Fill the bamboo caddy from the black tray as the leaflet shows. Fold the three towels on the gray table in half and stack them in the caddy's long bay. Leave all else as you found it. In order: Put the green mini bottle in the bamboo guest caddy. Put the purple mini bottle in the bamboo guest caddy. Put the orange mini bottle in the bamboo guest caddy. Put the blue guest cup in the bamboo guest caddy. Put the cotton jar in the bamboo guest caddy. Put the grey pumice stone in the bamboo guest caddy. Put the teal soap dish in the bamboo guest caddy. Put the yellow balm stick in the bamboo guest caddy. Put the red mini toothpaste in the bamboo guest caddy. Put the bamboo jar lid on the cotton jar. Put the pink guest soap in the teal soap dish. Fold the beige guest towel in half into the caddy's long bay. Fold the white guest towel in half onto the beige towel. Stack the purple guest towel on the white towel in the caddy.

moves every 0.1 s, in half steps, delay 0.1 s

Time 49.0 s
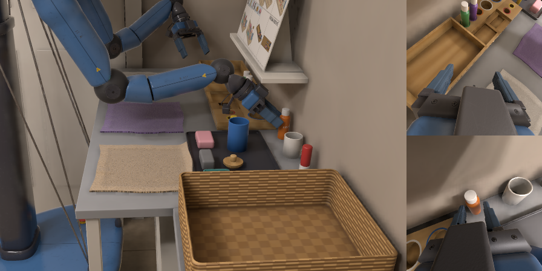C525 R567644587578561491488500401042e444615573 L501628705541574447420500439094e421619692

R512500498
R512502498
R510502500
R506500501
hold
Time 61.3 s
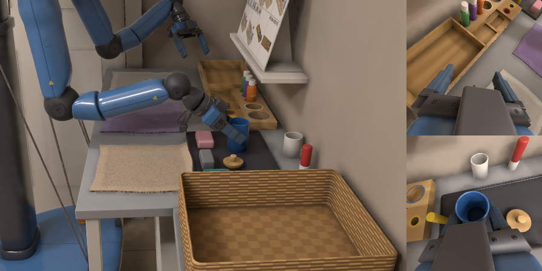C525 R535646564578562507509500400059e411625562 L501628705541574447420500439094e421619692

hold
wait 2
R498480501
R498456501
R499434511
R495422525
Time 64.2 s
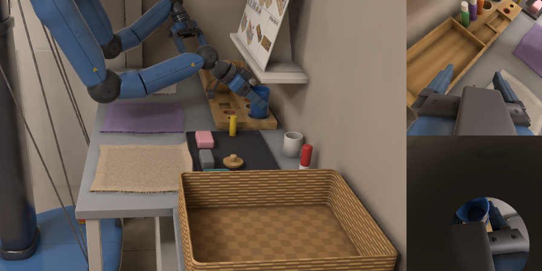C525 R555639613579561507509500400059e437617578 L501628705541574447420500439094e421619692

R500514500
R500516500
R499516498
R500516500
R500516500
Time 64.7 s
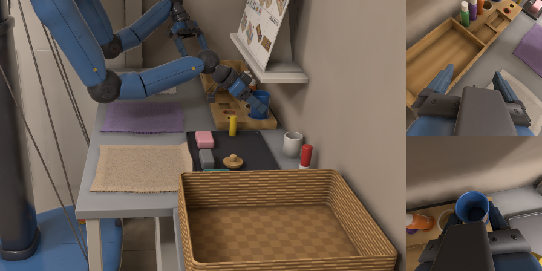C525 R556643613578562507509500400059e437618578 L501628705541574447420500439094e421619692

R498510501
hold
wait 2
R499502498500500500511
hold
hold
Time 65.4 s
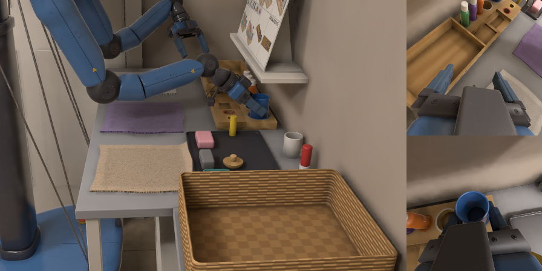C525 R555645613579561507509500400059e436618577 L501628705541574447420500439094e421619692

hold
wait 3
R500498500
hold
hold
R480490498
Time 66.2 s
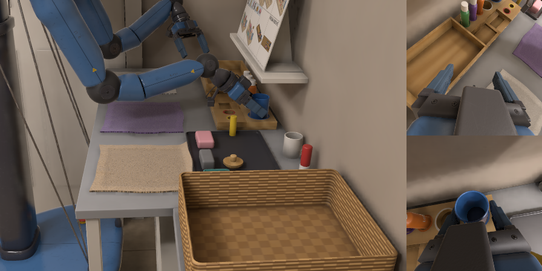C525 R555645613578562507509500400070e436618577 L501628705541574447420500439094e421619692

R458480496500500500503
R434470489
R424460480
R442464452
R469472422
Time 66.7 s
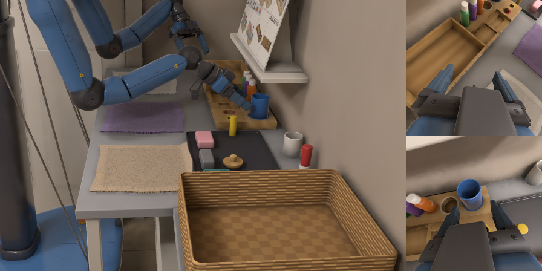C525 R540637607578562507509500400073e423623572 L501628705541574447420500439094e421619692

R491478404
R502482402
R508488400500500500500
R514494400
R520504401
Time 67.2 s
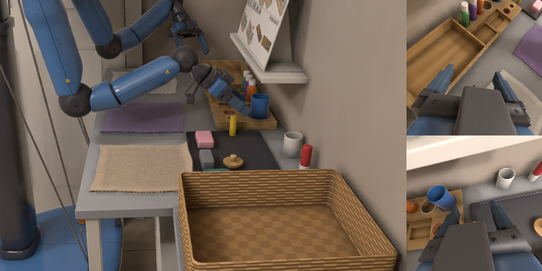C525 R540633580578562507509500400073e420624565 L501628705541574447420500439094e421619692

R525514404
R536522411500500500500
R545526419
R551528448
R552528478
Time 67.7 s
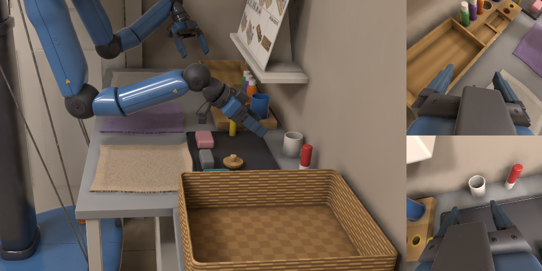C525 R551639558578562508510500400073e428622560 L501628705541574447420500439094e421619692

R543522493
R529514497
R513506500
hold
R500500500
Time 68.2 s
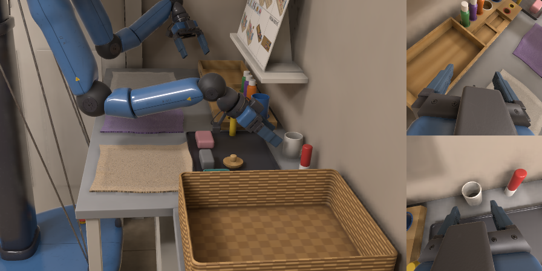C525 R558643557578562508509500400073e433620560 L501628705541574447420500439094e421619692

hold
R503500500500500500496
R518508503
R535514505500500500495
R545516504
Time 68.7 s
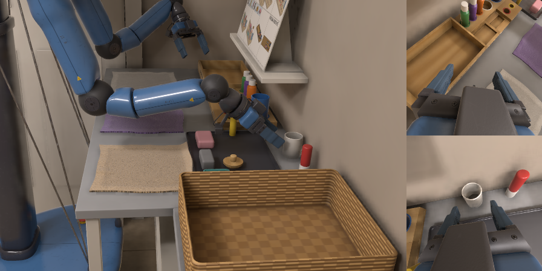C525 R562645558578562508509500400068e437619560 L501628705541574447420500439094e421619692

R545518504
R534512503
R523506502
R518502503
R517502502500502500497
